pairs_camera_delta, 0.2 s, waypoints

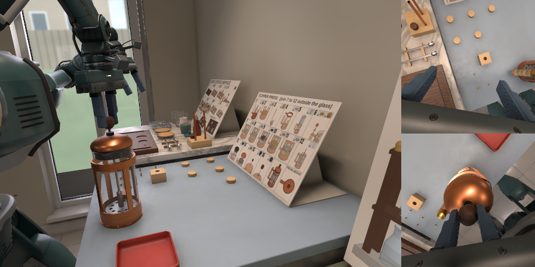R -225 -30 622, 7 97 24, -38 25 -89, 29. L -234 -157 925, 46 88 12, -22 25 -94, 98. Base. Camera 367, -6 -97 -24

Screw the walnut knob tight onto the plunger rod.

R: position x=+0 y=+4 z=+1 rotation rx=+2.0 ry=+26.0 rz=+6.9 grip=+10 | L: position x=+0 y=+0 z=+0 rotation rx=+0.0 ry=+0.0 rz=+0.1 | base forward=+0 left=+0 turn_left=+0.0
